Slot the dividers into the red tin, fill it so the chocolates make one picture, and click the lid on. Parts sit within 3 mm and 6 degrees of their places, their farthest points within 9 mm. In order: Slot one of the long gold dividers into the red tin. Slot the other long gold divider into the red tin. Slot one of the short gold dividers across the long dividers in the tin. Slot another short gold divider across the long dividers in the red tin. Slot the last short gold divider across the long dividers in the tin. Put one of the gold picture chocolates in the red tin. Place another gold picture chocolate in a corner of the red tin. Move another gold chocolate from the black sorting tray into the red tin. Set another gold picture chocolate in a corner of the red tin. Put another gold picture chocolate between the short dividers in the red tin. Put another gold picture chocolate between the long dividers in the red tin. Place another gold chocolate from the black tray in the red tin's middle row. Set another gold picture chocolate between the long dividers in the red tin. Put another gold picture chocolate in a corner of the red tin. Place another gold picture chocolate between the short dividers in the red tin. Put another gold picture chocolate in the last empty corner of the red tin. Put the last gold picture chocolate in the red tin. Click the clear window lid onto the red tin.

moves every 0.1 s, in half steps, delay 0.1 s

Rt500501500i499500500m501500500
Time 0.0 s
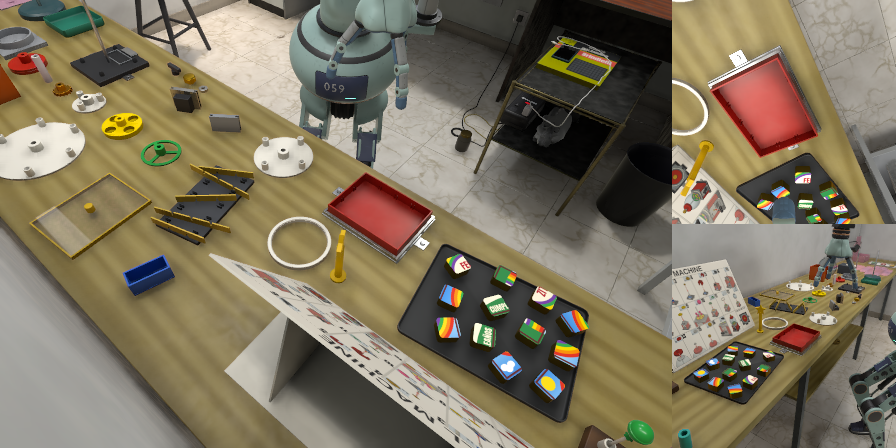C551 R523593409500600500600500490142t500418647i571541647m429541647e513488484

R494502496t500512500i490494500m510494500
R483506493
R472512487500504500500t500511499i491495499m509495499
R463516483500508500500t500507499i491495499m509495499
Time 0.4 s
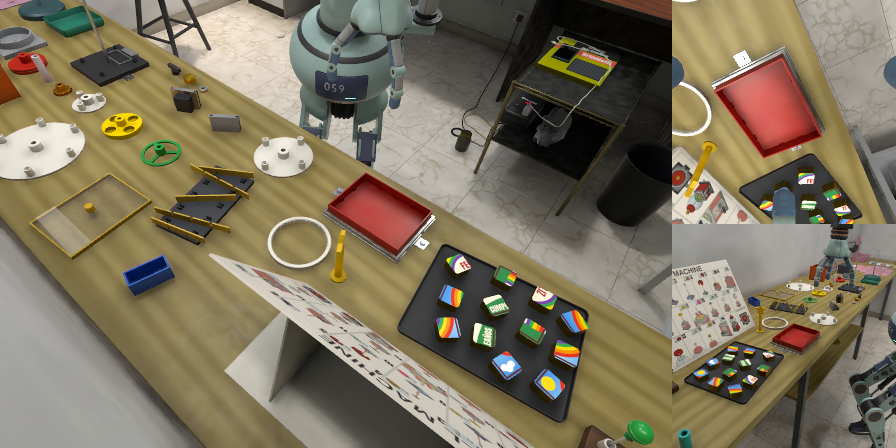C551 R521594407500600500599500490126t500429647i561535647m439535647e513489484

R458518478500512500500t500506500i490495500m510495500
R458518478500516500500t500505500i490494500m510494500
R458518478500520500500t500506500i489494500m511494500
R456518479498526501500t500507500i490494500m510494500
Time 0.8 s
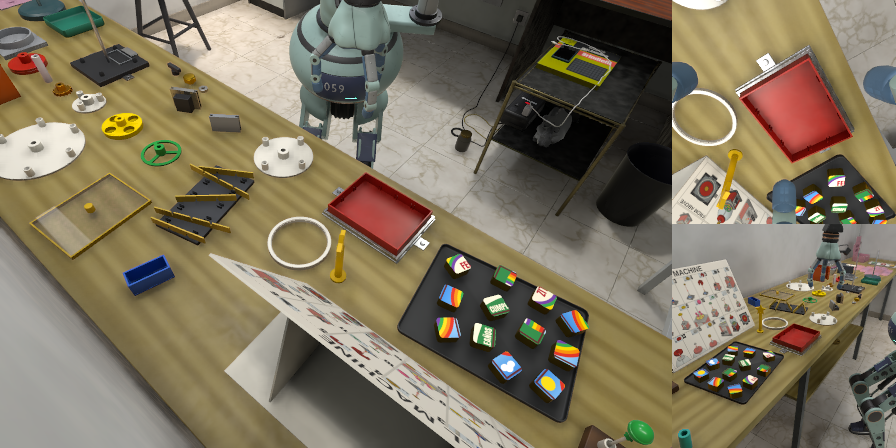C551 R512598403500600500598500480105t500437647i551529647m449529647e511491479

R456518479498528501500t500508500i490494500m510494500
R457516481500528500500t500508500i490494500m510494500
R459518480501528502500t500508500i490494500m510494500
R458518478501528502500t500509500i490494500m510494500
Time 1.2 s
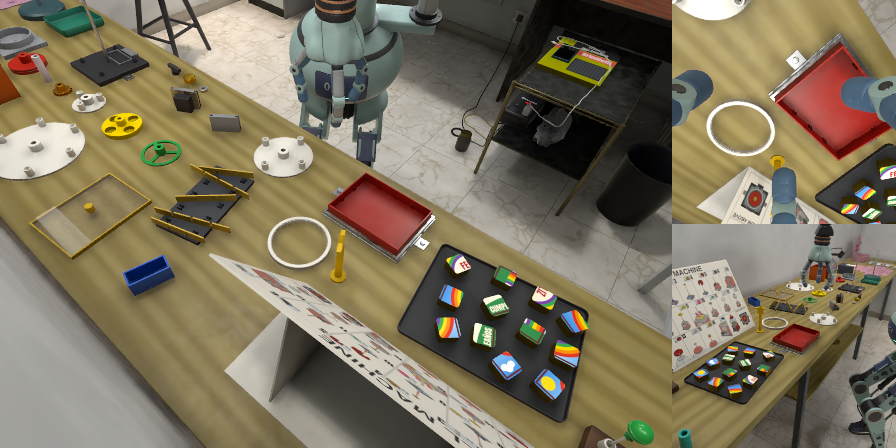C551 R502602398500600500592500460080t500446646i539523647m461523647e509493473

R456518479500530500500t500510500i490494500m510494500
R456516479498530501500t500512500i490494500m510494500
R456518479498528501500t500512500i489494500m511494500
R459518480500528500500t500512500i489494500m511494500
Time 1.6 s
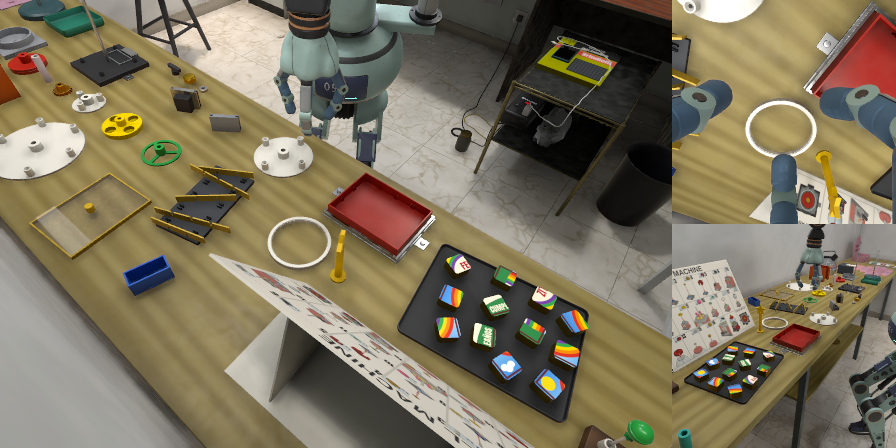C551 R493606394500600500580500441054t500459647i527516647m473516647e506497467

R458518478500528500500t500512500i489494500m511494500
R456518479500528500500t500512500i495497500m505497500
R456518479498530501500t500512500i495497500m505497500
R459518480498530501500t500512500
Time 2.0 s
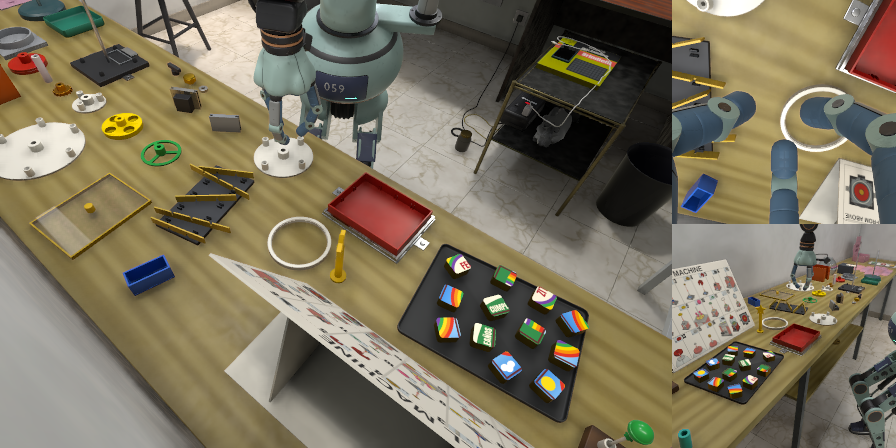C551 R483610389500600500566500425028t500473647i517510647m483510647e502501462

R459518480500528500500t500505498i490494496m510494496
R458516478500528500500t500504500i499499500m501499500
R456516479501528502500t500507497i491495495m509495495
R456518479501528502500t500513495i486492492m514492492
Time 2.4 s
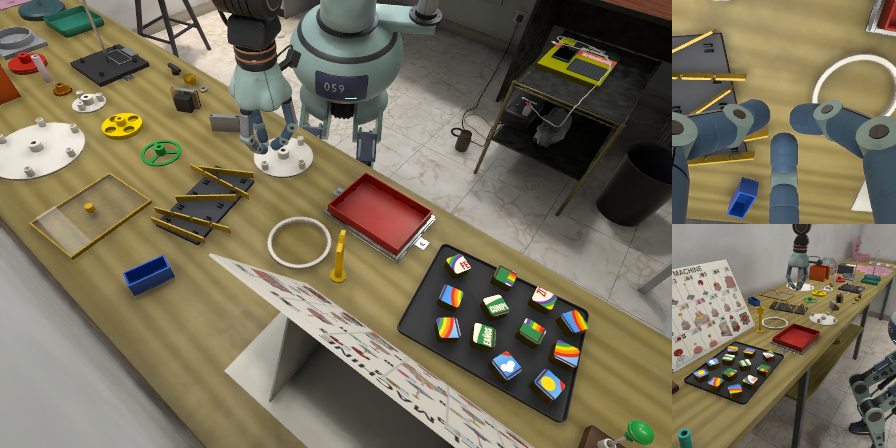C551 R474614384500600500547500412014t500482646i512507645m488507645e497506456

R458518478498528501500t500500501i503502501m497502501
R458518478498528501500
R457518481500528500500
R457520481500530500500
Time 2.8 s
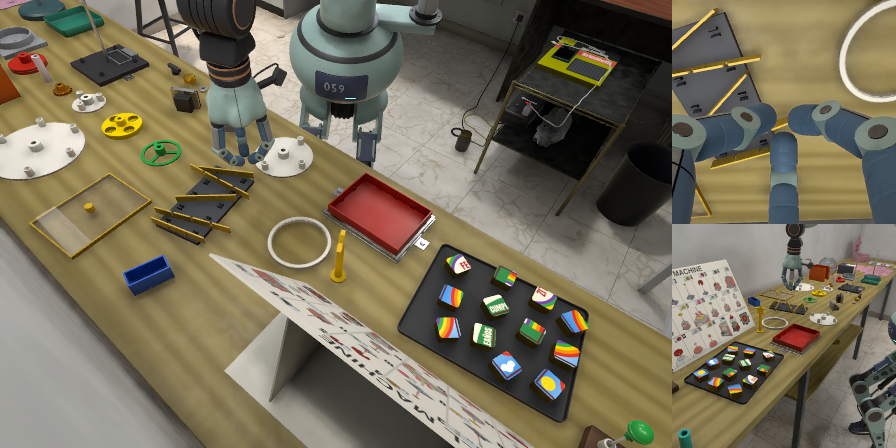C551 R465618380500600500528500404012t500485646i512507645m488507645e493511451

R458520478498530501500
R458520478498528501500
R459522480500528500500
R459524480500530500500
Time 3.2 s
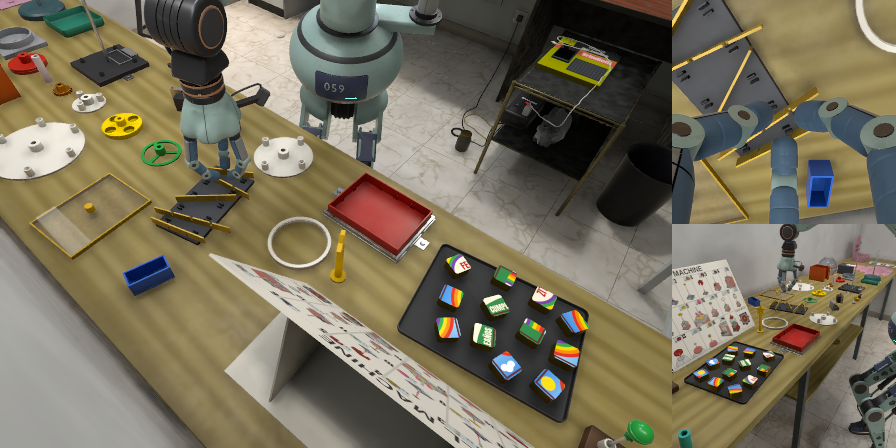C551 R456622375500600500506500400017t500484647i514508646m486508646e487518447

R459524480500528500500
R460524482500528500500
R462526481498526501500
R464530482498522501500
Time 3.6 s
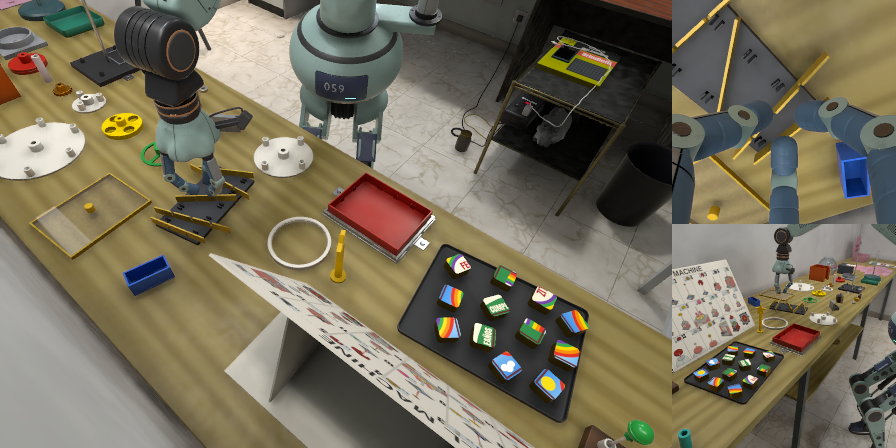C551 R447627371500600500484500401017t500484647i514508646m486508646e482527442

R468534484500516500500
R474540488500512500500
R485536492498508501500
R494526496
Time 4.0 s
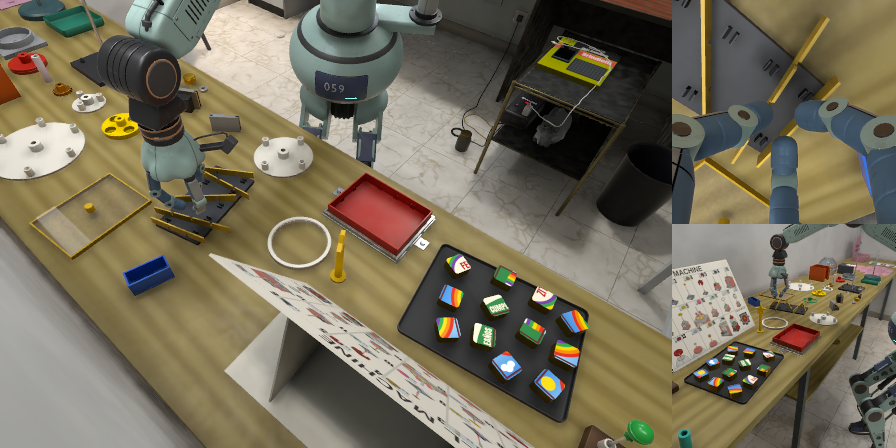C551 R441635368501600500473501404017t500483647i514508646m486508646e477536439

R500514500
R500506500
hold
R500500500
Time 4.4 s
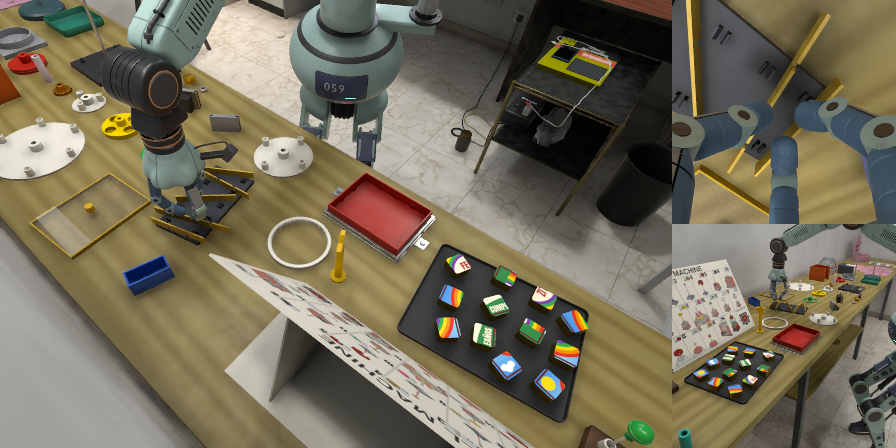C551 R440638367500600500472500404017t500483647i514508646m486508646e477538438

hold
R501502502
R500508504
R500514504
R499522503
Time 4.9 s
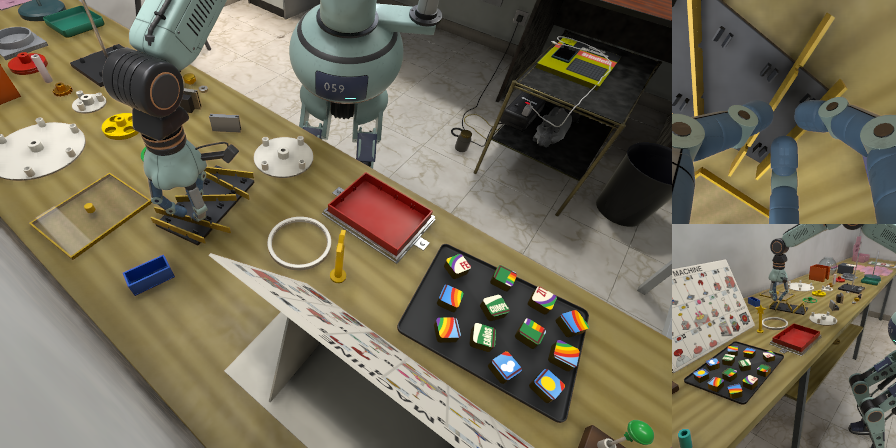C551 R440639368500600500472500404017t500483647i514508646m486508646e477538438

R501526502
R501528502
R500522500501500502500
R500516500
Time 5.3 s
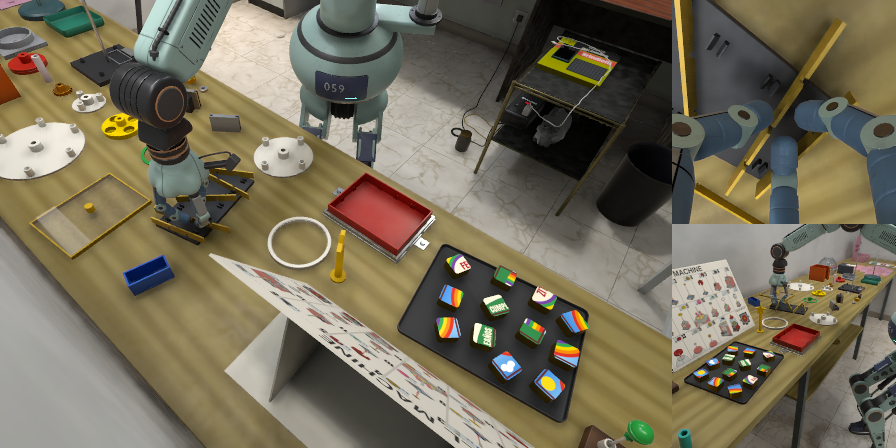C551 R440645369500600500472500404017t500483647i514508646m486508646e476540437

R500508500
hold
Rt500501500
Rt500505500i497498500m503498500
hold
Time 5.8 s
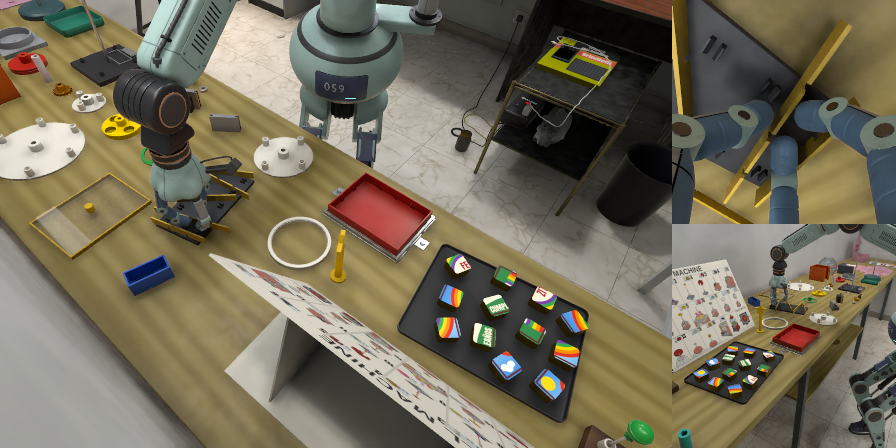C551 R440646368499600500472500404017t500484647i514508646m486508646e476542436

Rt500505500i496498500m504498500
Rt500505500i496498500m504498500
Rt500505500i496498500m504498500
Rt500501500i496497500m504497500
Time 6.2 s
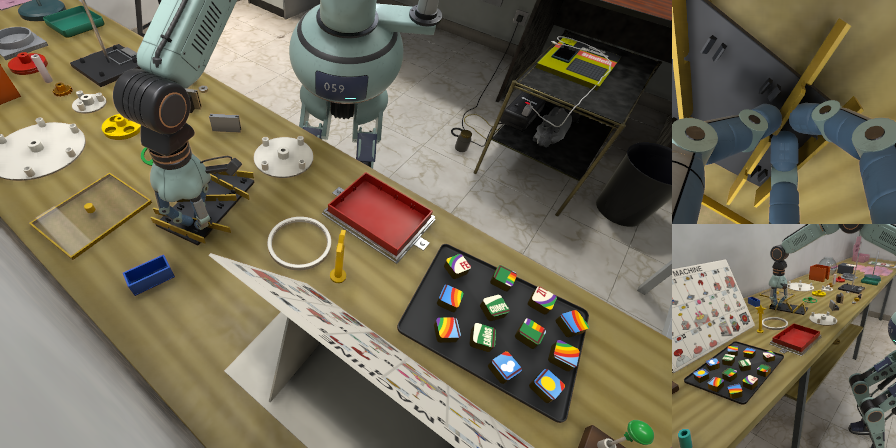C551 R440646368499600500472500404007t500490647i510506647m490506647e476542436

Rt500504497i496497497m504497497
Rt500510494i489493492m511492492
Rt500517490i484489487m517489487
Ri484489488m517489488
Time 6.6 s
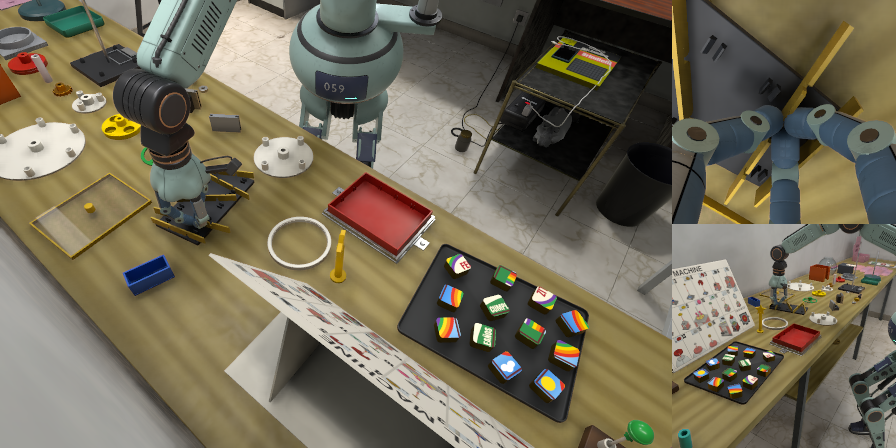C551 R440646368499600500472500404001t500491646i506505645m493505645e476542436

Rm515490489
hold
hold
R500488500
R502472499
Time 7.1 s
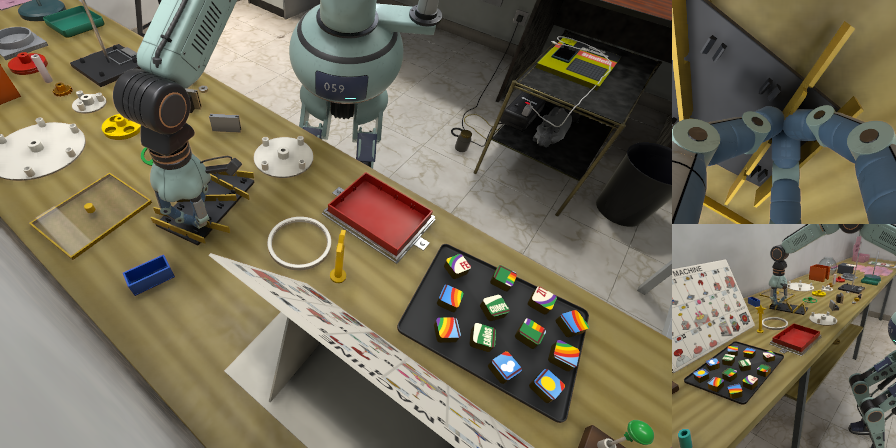C551 R440646368500600500472500404000t500492646i506505644m494505644e476542436

R509452500
R521440503500502500500
R551440509499506498500
R583450511501508497500
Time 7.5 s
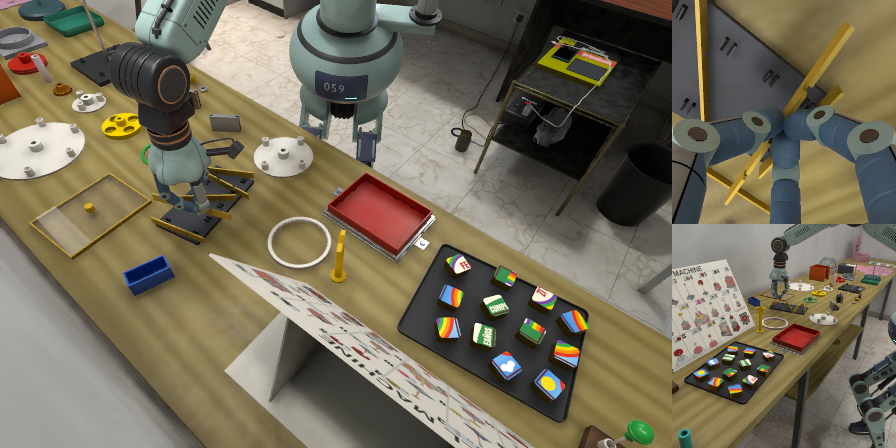C551 R444635369499600500471499404000t500492646i506505644m494505644e478535439

R606466513501510497500i486489490
R618480514501512497500
R621490515501514497500
R621496515501514497500
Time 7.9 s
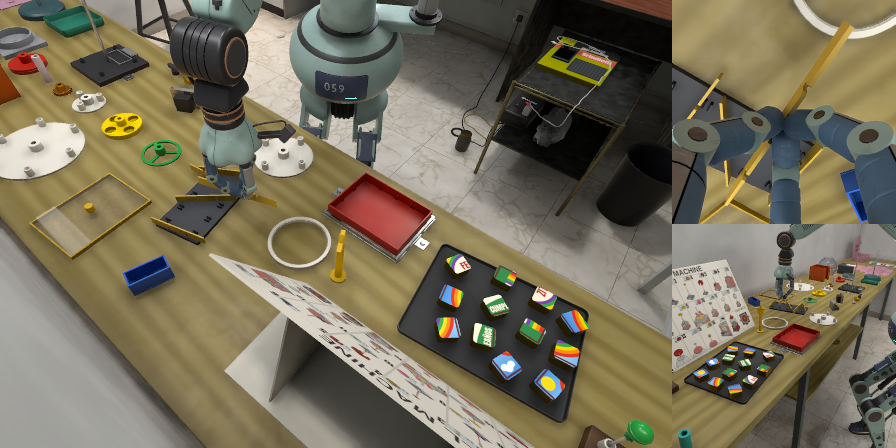C551 R467629372501600499463500407000t500492646i506505644m494505644e489522443

R621498515501514497500i485490489m515490489
R621500515501512497500
R623500516501512497500
R622500514500514496500
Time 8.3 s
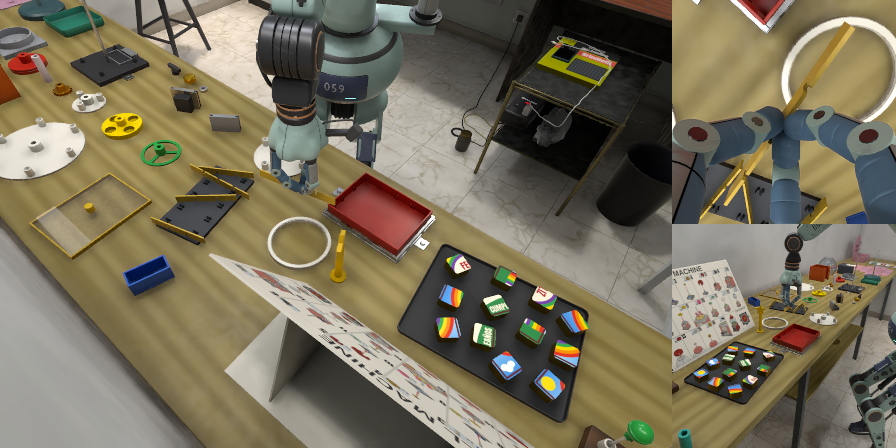C551 R494628375502600499454500411000t500492646i506505644m494505644e501515445

R621504515500514496500
R616508515501514497500
R611512513501514497500
R597518513501512497500
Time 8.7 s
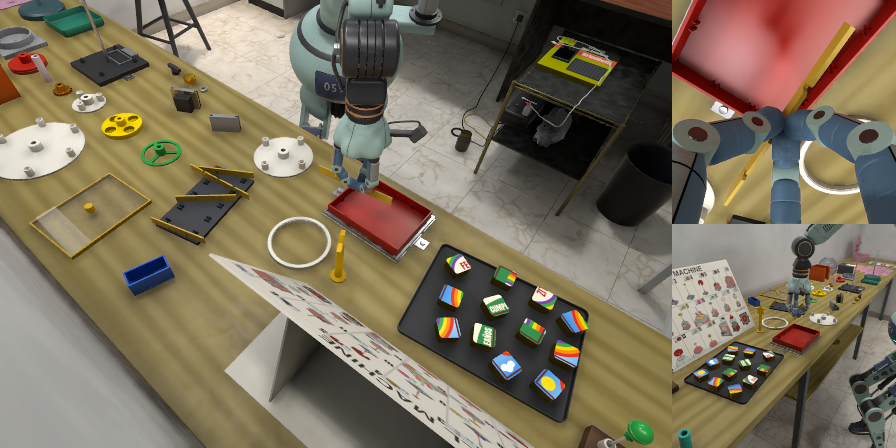C551 R520630378503600499445501417000t500492646i506505644m494505644e512513447

R571528510500512496500
R546534504500510496500
R523530502501506497500
R506522499500504500500
